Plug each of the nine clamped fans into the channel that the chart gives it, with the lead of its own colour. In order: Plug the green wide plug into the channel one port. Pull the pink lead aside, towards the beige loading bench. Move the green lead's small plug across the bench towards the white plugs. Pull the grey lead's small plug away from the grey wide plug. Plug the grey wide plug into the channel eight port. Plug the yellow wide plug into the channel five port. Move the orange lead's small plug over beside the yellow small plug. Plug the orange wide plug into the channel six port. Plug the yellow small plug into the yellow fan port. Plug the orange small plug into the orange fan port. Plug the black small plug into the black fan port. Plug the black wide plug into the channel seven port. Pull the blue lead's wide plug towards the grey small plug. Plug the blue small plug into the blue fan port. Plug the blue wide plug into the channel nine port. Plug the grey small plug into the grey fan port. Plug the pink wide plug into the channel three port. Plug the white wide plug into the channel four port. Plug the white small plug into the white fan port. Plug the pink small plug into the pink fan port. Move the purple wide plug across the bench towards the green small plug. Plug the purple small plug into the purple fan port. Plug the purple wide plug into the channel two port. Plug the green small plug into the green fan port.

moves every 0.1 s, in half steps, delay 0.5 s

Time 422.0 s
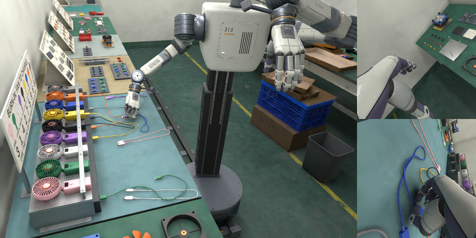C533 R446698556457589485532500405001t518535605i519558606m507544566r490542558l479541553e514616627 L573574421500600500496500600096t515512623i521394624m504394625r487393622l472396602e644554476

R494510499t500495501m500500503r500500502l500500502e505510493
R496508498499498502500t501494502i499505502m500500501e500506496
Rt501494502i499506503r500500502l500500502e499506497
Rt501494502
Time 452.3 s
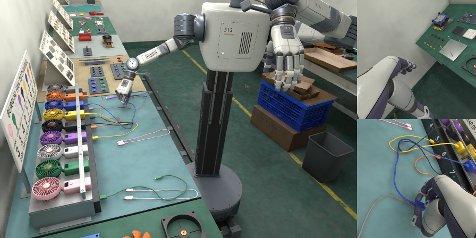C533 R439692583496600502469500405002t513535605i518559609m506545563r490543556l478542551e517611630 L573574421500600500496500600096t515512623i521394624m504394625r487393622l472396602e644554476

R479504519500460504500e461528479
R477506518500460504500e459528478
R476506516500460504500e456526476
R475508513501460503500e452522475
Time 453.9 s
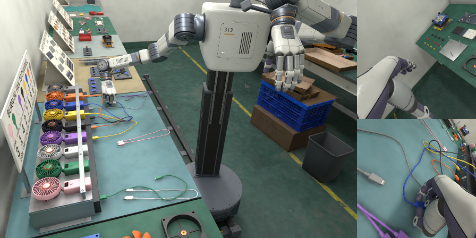C533 R416699590489599493548499412001t510536604i519559608m506545563r490543556l478542551e482625612 L573574421500600500496500600096t515512623i521394624m504394625r487393622l472396602e644554476

Rt499497501i500502500
Rt499495501i500504500
R500504500t502492501i499508500m500499504r500498502l500499501
Rt506492501i499509500m500499506r500498506l501498505
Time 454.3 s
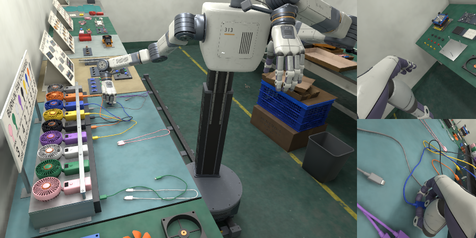C533 R416699590489599493548500412001t510536604i518559608m506545563r490543556l478542551e482625612 L573574421500600500496500600096t515512623i521394624m504394625r487393622l472396602e644554476

Rt506497501i498509501m500500506r500500505l500499504
Rt505500500m500500506r500499503l500499503
Rt503501500m500499506r500499505l501499505
Rt502503499i500497500m500499503r500499504l501499504
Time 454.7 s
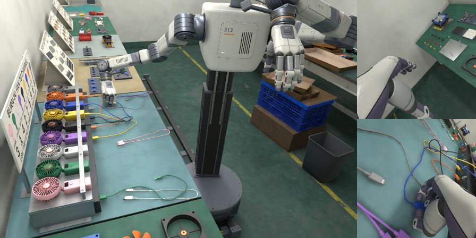C533 R416699590488599493548500412007t509531606i519561607m506545563r490543556l478542551e482626612 L573574421500600500496500600096t515512623i521394624m504394625r487393622l472396602e644554476

R503490499499500502500t501507497i501493498m500500498r500501500l501500500
R506474501498502505500t501510497i501490497m500500497r500500497
R507466503494506513500t500498501i499501501m500499500r500500499l501500500
R507472503490512522500i499505502m500500502r500500502l500500502
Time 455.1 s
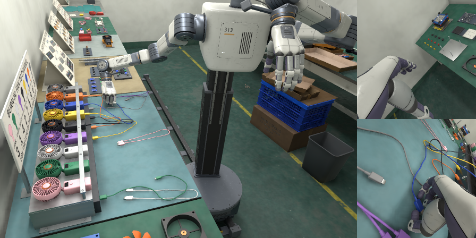C533 R416699590488599493548500412015t516526606i517568607m506544571r490541562l478540556e482626612 L573574421500600500496500600096t515512623i521394624m504394625r487393622l472396602e644554476

R507480503486514531500r500500502
R508484501485516535500m500500502r500500502
R508484501485516535500m500500502
R506484501486516533500r500500501
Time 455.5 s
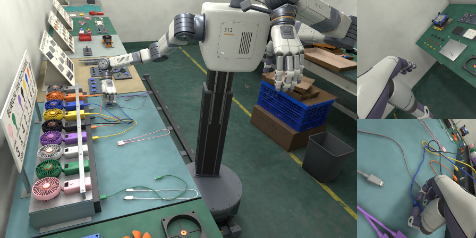C533 R416696590486599492547500412003t517534604i518561605m506544571r490540563l479539557e483625613 L573574420500600500496500600096t515512623i521394624m504394625r487393622l472396602e644554476

R506488501490512524500
hold
hold
hold
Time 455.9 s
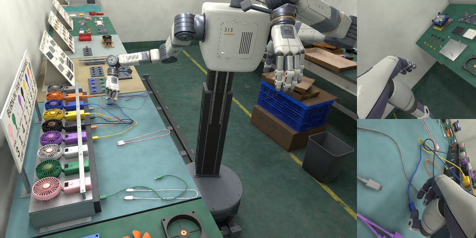C533 R417692590466593487539501408012t517527606i517567607m506543573r490540565l479539559e496628617 L573574421500600500496500600096t515512623i521394624m504394625r487393622l472396602e644554476

hold
R499506497498514504500i500499500
R497510497499528508500
R496514494498536510500
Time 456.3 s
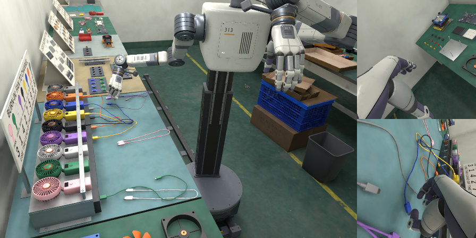C533 R417689590453587484532500405013t517527606i517567607m506543574r490540566l479539559e507631616 L573574421500600500496500600096t515512623i521394624m504394625r487393622l472396602e644554476

R494512493500536511500
R494514493500536511500
R496514494500538509500
R497516497499538508500
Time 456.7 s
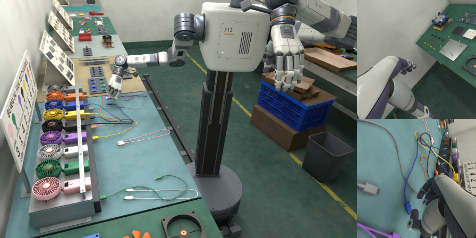C533 R417690590451586486527500404013t517527606i517567607m506543574r490540566l479539559e508632616 L573574421500600500496500600096t515512623i521394624m504394625r487393622l472396602e644554476

R497516497499534508500
R495526496499522506500
R493532497
R493526497
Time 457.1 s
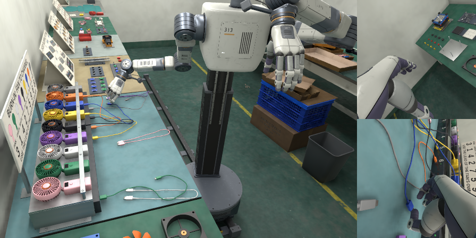C533 R416693590444583499503501400012t517527606i517567607m506543574r490540566l479539559e517636612 L573574421500600500496500600096t515512623i521394624m504394625r487393622l472396602e644554476

hold
R500506500
R500506500500500500500t501500501i500501502
hold
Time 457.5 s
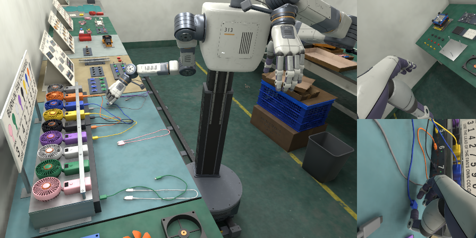C533 R415697589441580509484500401012t517527606i517567607m506543574r490540566l479539559e523640607 L573574421500600500496500600096t515512623i521394624m504394625r487393622l472396602e644554476

Rt501504501i500496502
Rt501505500i500496501
Ri500495500
Ri501495500
hold
Rt500498500i500495500
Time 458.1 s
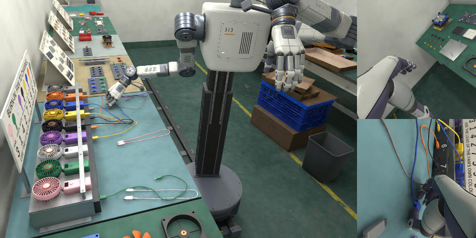C533 R414698589440580510484500401012t517528606i518566607m506543574r490540566l479539559e523641605 L573574421500600500496500600096t515512623i521394624m504394625r487393622l472396602e644554476

Rt500496500
Ri501495500
hold
Rt500503499i500497499
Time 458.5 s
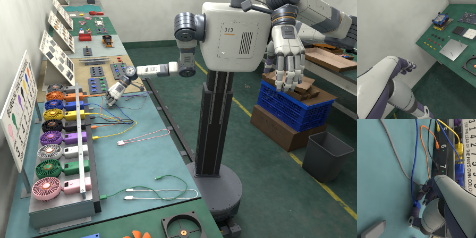C533 R414698588440580509484499401006t517532606i518564607m506543574r490540566l479539559e523641605 L573574420500600500496500600096t515512623i521394624m504394625r487393622l472396602e645554476

Rt501510497i501492496m500500497r500500498l500500498
Rt502515494i503487493r500500497l501500497
Rt502513494i503487493m500500497
Rt501513494i502486493m500500497r500500497l501501497
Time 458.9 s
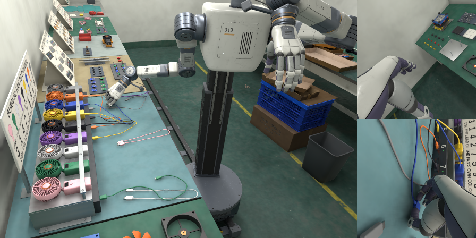C533 R414698588440580509484499401008t517529606i518562608m506543574r490540566l479539559e523641605 L573574420500600500496500600096t515512623i521394624m504394625r487393622l472396602e645554476

Rt501513494m500500497r500500497
Rm500500497l500500498
Rm500500497r500500497l500500498
hold
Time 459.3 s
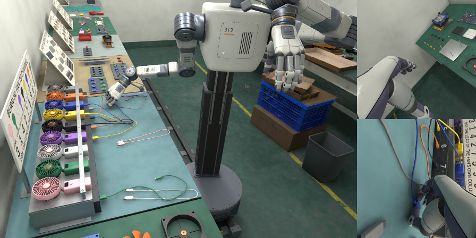C533 R414698589440580509483499401004t518533605i518560607m506544572r490540564l479539558e523641605 L573574420500600500496500600096t515512623i521394624m504394625r487393622l472396602e644554476

Rt502513493m500500497r500501497l500501498
hold
R501504503
R501498503m500501498r499501499l500501499
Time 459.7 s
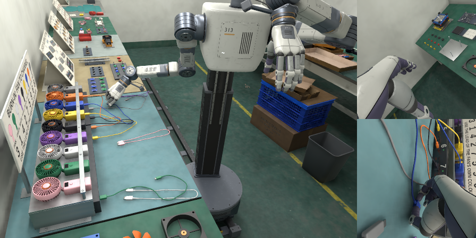C533 R414698589440580510483499401003t517534606i518561607m506544567r490540560l479540554e523641605 L573574421500600500496500600096t515512623i521394624m504394625r487393622l472396602e644554476

R501490503
R500482500
R500470500t501509495i502489494m500501499r500501499
R500464500t500505497i501493497
R500472500r500501499
hold
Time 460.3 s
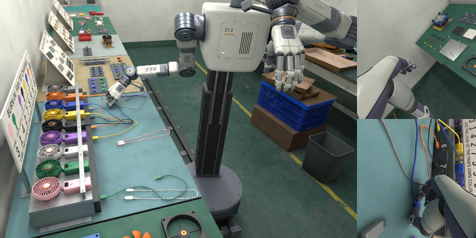C533 R414698589441580510483500401003t518534606i518561607m506544564r490541557l479541552e523641606 L573574421500600500496500600096t515512623i521394624m504394625r487393622l472396602e644554476

hold
hold
R486502507500486500500
R471502511500474500500
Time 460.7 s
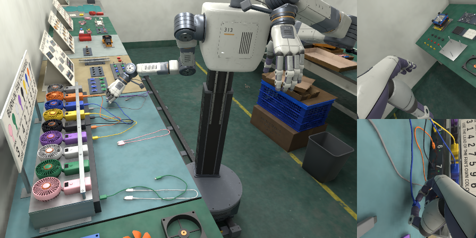C533 R414693589441580510484500401004t518533606i518560607m506545562r490542556l478542551e523640607 L573574421500600500496500600096t515512623i521394624m504394625r487393622l472396602e644554476

R461500516500464500500
R459502513500462500500
R462502512500462500500
R465502511500462500500
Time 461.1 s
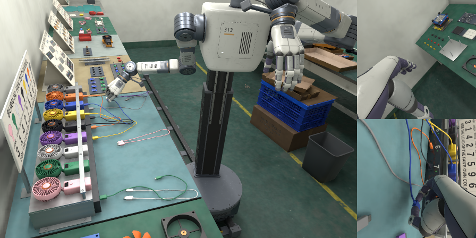C533 R414691589441580510484500401004t518533606i518560608m506545562r490543556l478542551e524639608 L573574421500600500496500600096t515512623i521394624m504394625r487393622l472396602e644554476

R467500510501464498500
R466502507501466498500
R457504503501472498500
R449508497500480500500
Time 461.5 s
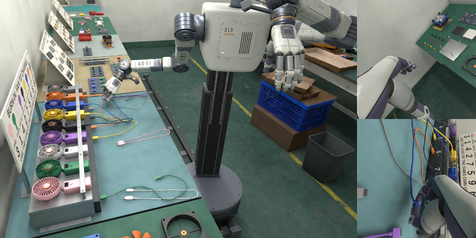C533 R408692591440580498504500400004t518533606i518560608m506545562r490543556l478542551e512637611 L573574421500600500496500600096t515512623i521394624m504394625r487393622l472396602e644554476

R448508490500490500500
R458508486
R476504490
R492502494
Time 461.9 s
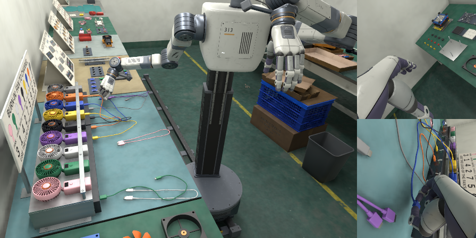C533 R401692592443580483528500404004t518533606i518560608m506545562r490543556l478542551e496633612 L573574421500600500496500600096t515512623i521394624m504394625r487393622l472396602e644554476

hold
hold
hold
R494500499506500501500t499507496i501492496
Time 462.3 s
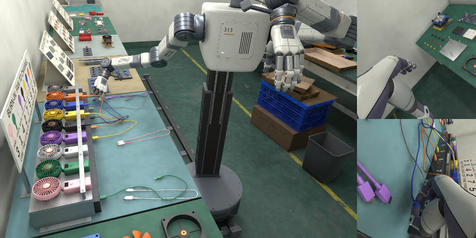C533 R392694591445580478537499407004t518533606i518560608m506545562r490543556l478542551e482630608 L573574421500600500496500600096t515512623i521394624m504394625r487393622l472396602e644554476

R490500498511500500500
R490500498511500500500t500509496i502490496
R495500498
hold
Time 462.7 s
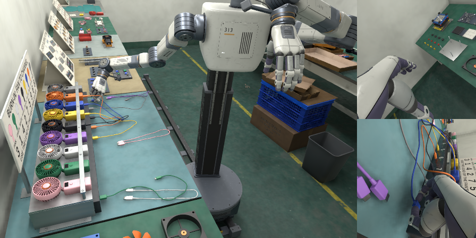C533 R391694590444580478537500407004t518533606i518560608m506545562r490543556l478542551e481630607 L573574421500600500496500600096t515512623i521394624m504394625r487393622l472396602e644554476

hold
hold
R498500499498502499500
R498500499496502498500
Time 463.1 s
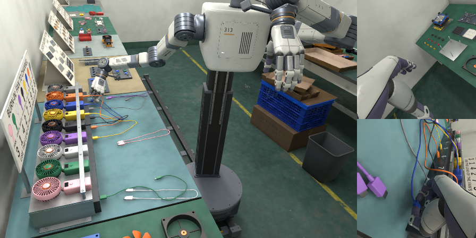C533 R390694590444581482537505407004t518533606i518560608m506545562r490543556l478542551e481630608 L573574421500600500496500600096t515512623i521394624m504394625r487393622l472396602e644554476

R496500498
R496500498498502499500
R496500498
R496500498
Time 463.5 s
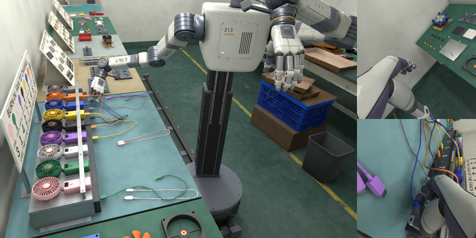C533 R389694590444581483536505407004t517533606i519560608m506545562r490543556l478542551e481630608 L573574421500600500496500600096t515512623i521394624m504394625r487393622l472396602e644554476

hold
R496500498
R494500499
Rt501510495i502490494
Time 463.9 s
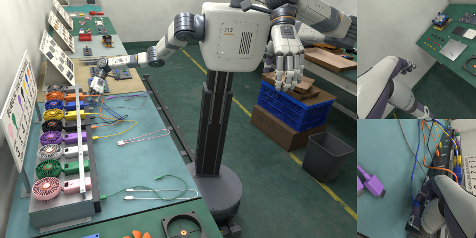C533 R389694589445581482535503406004t517533606i519560608m506545562r490543556l478542551e480630607 L573574421500600500496500600096t515512623i521394624m504394625r487393622l472396602e644554476

R494502499t501512494i502488493
R492502499t501514493i502486492
Rt501516491i502484490
R492500499t501518490i502483489
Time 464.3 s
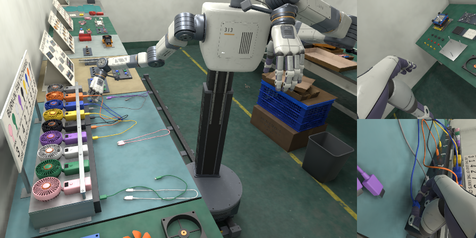C533 R389694589445581482535503406004t518533606i519560608m506545562r490543556l478542551e479630607 L573574421500600500496500600096t515512623i521394624m504394625r487393622l472396602e644554476

Rt502519489i503481488
hold
hold
hold
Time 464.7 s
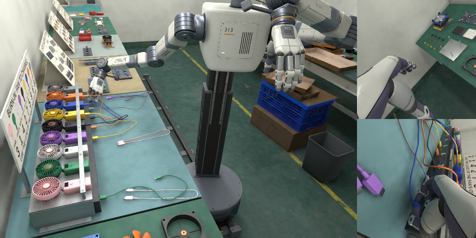C533 R388694589445581482535503406004t518533606i519560608m506545562r490543556l478542551e479630607 L573574421500600500496500600096t515512623i521394624m504394625r487393622l472396602e644554476

R492500499496504500500
R490500498494506499500t502520488i504480487
R488500497492498499500
R487498499495492498500
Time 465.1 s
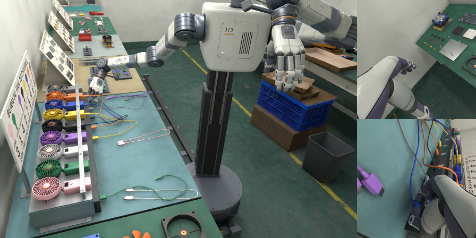C533 R388694589445581482535503406004t518533606i519560608m506545562r490543556l478542551e478630606 L573574421500600500496500600096t515512623i521394624m504394625r487393622l472396602e644554476

R486498496496498498500
R486500496498510499500
R486502496500502500500
R487502501501490503500
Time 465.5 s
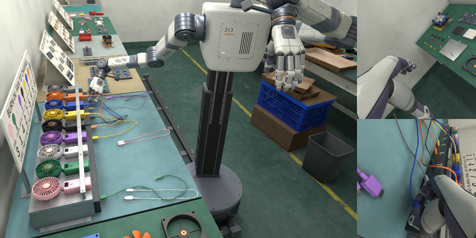C533 R388694589445581481533500406004t518533606i518560608m506545562r490543556l478542551e479630606 L573574421500600500496500600096t515512623i521394624m504394625r487393622l472396602e644554476

R486502498501496503500
R485502495500510500500
R485500495500506500500
R484500497500492500500
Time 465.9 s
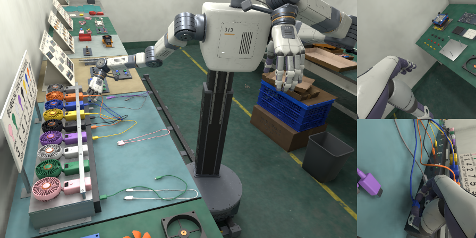C533 R388694588446581479533498406004t518533606i518560608m506545562r490543556l478542551e477630605 L573574421500600500496500600096t515512623i521394624m504394625r487393622l472396602e644554476

hold
R485500495500500500500
hold
R485500495499504502500
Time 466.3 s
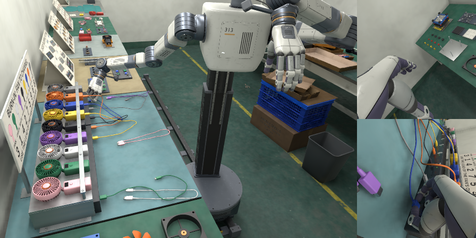C533 R387694588446581479533498406004t519533606i518560608m506545562r490543556l478542551e476630605 L573574421500600500496500600096t515512623i521394624m504394625r487393622l472396602e644554476

R486502496499502502500
hold
hold
hold
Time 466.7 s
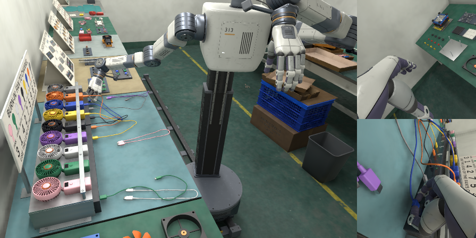C533 R387694588447581478536498407004t519533606i518560608m506545562r490543556l478542551e474629604 L574574421500600500496500600096t515512623i521394624m504394625r487393622l472396602e644554476

R485502495498506504500i505480486
R485500495499508508500
R484500497497498512500
R483500499498486510500t500520488
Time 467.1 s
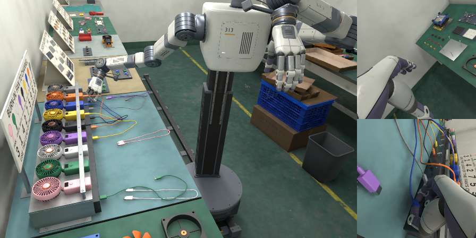C533 R387694588446581478535498406004t519533606i518560608m506545562r490543556l478542551e475629604 L574574421500600500496500600096t515512623i521394624m504394625r487393622l472396602e644554476

R484500497499496508500
R485500495502512505500
R488500497499506502500
R486500498494488498500
R486500498495494498500
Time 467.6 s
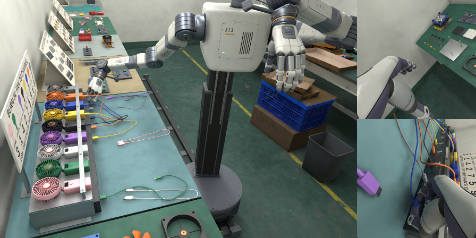C533 R387694588443579478533499406004t519533606i518560608m506545562r490543556l478542551e477630605 L574574421500600500496500600096t515512623i521394624m504394625r487393622l472396602e644554476

R485500495500510500500
R485498494503508503500
R484498497501492503500
R484500497499492502500
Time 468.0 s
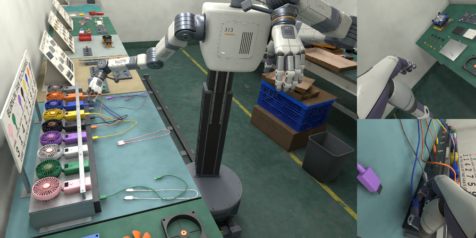C533 R386694588440577479533500406004t519533606i518560608m506545562r490543556l478542551e478631604 L574574421500600500496500600096t515512623i521394624m504394625r487393622l472396602e644554476

R483500495500500500500
R485498495499506502500
hold
hold
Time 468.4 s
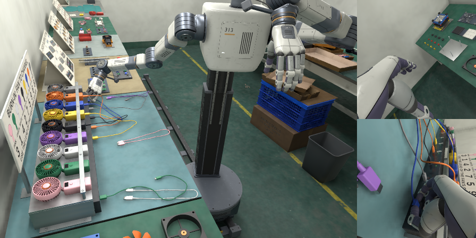C533 R386694588441577477534498406004t519534606i518560608m506545562r490543556l478542551e477631604 L574574421500600500496500600096t515512623i521394624m504394625r487393622l472396602e644554476

hold
R492500499
R498500499
R502500501
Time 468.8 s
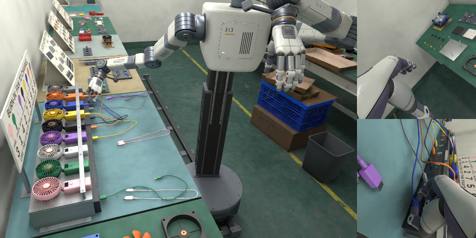C533 R385693588441577476536498407004t520534605i518560608m506545562r490543556l478542551e475630604 L574574421500600500496500600096t515512623i521394624m504394625r487393622l472396602e644554476

R505500502
hold
Rt501517491i504483490l500500499
hold
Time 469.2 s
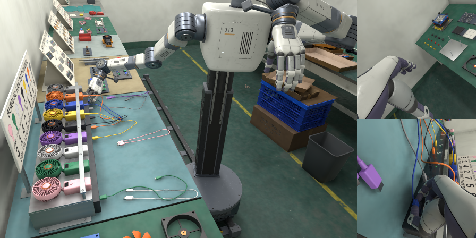C533 R386693588440577476535498407004t520534606i518560608m506545562r490543556l478542551e476630604 L573574421500600500496500600096t515512623i521394624m504394625r487393622l472396602e644554476

Rt501518489i504481488
Rt502520487i505480486
Rl500500501
hold
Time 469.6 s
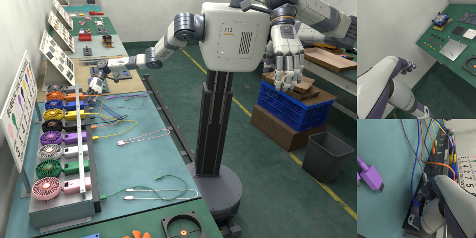C533 R386694588440576476535498406004t519534606i518560608m506545562r490543556l478542551e477631604 L573574421500600500496500600096t515512623i521394624m504394625r487393622l472396602e644554476

hold
hold
hold
R498500499
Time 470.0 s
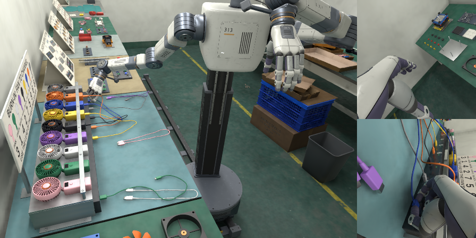C533 R386694588440577476535498406003t519534606i518560609m506545562r490543555l478542550e477631604 L573574421500600500496500600096t515512623i521394624m504394625r487393622l472396602e644554476

R496500500
R494500499t501519488i504482488l501500500
R492502499t501514492i503486492
R494500499t500505498i501495498l500501500
R498500499t500499500i500501500l499500500
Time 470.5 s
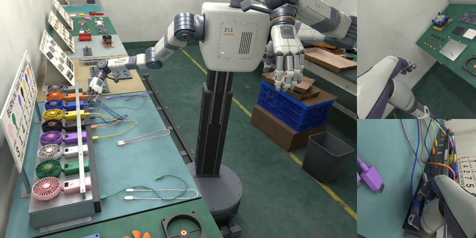C533 R386694588440577476535498406003t519534606i518560608m506545562r490543556l478542551e477631604 L573574421500600500496500600096t515512623i521394624m504394625r487393622l472396602e644554476

Rt500497500i499503500
Rt500494501i499505500
Rt499492500i499508499m500499505r500498504l501498503
Rt498495500i499506499m500499506r500499503l502497504
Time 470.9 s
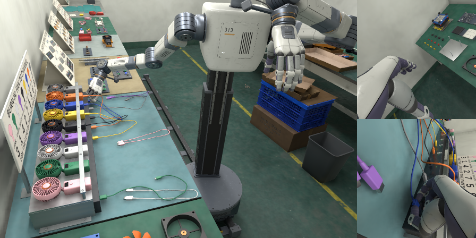C533 R386694588441577476535498406003t519534606i519560608m506545562r490543556l478542551e477631604 L573574421500600500496500600096t515512623i521394624m504394625r487393622l472396602e644554476

Ri500502500m500500506r500498507l501499503
Rt499501500m500500506r500499504l501500502
Ri500499500m500499505l501500502
R512490503t500502500i500498499m500499504r500500504l501499505
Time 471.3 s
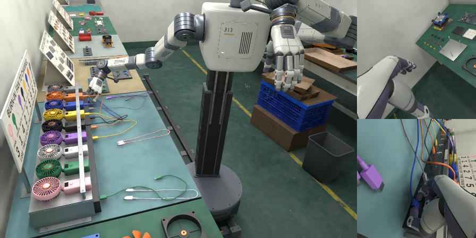C533 R386694588440577476535498406010t519529607i518564608m506545562r490543556l477542551e477631604 L573574421500600500496500600096t515512623i521394624m504394625r487393622l472396602e644554476

R531472509t501506498i501494497m500499500r500500502l500500502
R553456519505496493500t501511496i502490495m500500497r500501498l500501499
R567448522509488484500t501512495i502489495m500500497r500500497l501500497
R580454526514482478500t499496502i499504503m500500502r500500502l500500502
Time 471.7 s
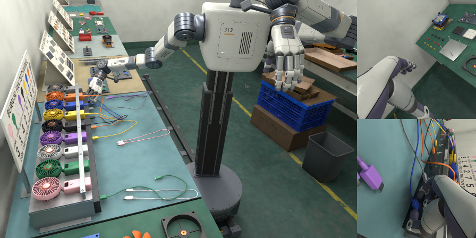C533 R386694588440577476535498406015t517526606i517568608m506544571r490540562l478540555e477631604 L573574421500600500496500600096t515512623i521394624m504394625r487393622l472396602e644554476

R594466530514478473500r500499503l500500502
R605482535514478473500r500500502l500500502
R610494537513480475500t500497501m500500501r500500501l500500501e554484530
R614504539512482477500r500500501e560494522
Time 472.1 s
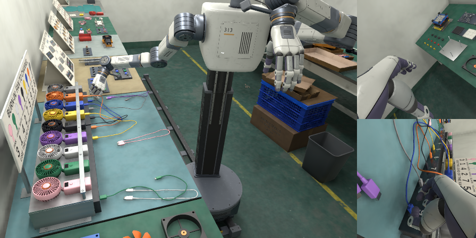C533 R392688590443578477537499407002t518534604i519560604m506543571r490541563l478540557e484631608 L573574421500600500496500600096t515512623i521394624m504394625r487393622l472396602e644554476

R613508541512482477500
R606508537511484479500
R589508532510486482500
R560506522506492487500
